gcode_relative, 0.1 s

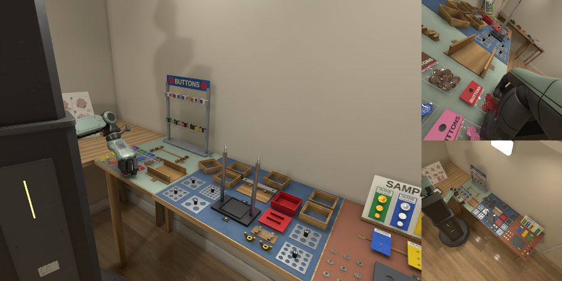R 144 -355 1, 1 0 -100, -99 -16 -1, 24, tips 21 26 129, 22 86 130, 8 52 86, -14 48 76. Base. Camera -827 -32 552, 72 -60 -36, -63 -78 4

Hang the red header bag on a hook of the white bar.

G91 G1 X0.2 Y0.1 Z0.6 A0.0 B0.0 C0.0 S9.1
M100 (ring) 0.0 0.6 -1.0
